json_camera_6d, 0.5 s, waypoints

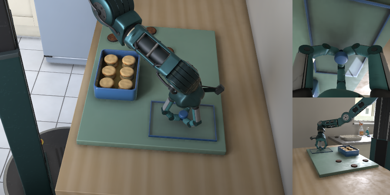R 107 65 1193, -4 69 72, -41 64 -65, 11, tips 0 -14 136, 12 7 136, -11 6 136. Base. Camera 1829, 4 -70 -72
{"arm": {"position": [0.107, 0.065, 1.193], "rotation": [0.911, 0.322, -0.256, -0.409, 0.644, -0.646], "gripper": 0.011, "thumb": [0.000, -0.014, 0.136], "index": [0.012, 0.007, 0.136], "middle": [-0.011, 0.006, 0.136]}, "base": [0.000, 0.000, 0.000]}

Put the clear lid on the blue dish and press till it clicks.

{"arm": {"position": [0.104, 0.049, 1.180], "rotation": [0.877, 0.371, -0.304, -0.478, 0.617, -0.625], "gripper": 0.000, "thumb": [0.000, -0.006, 0.130], "index": [-0.001, -0.001, 0.127], "middle": [0.002, -0.001, 0.127]}, "base": [0.000, 0.000, 0.000]}
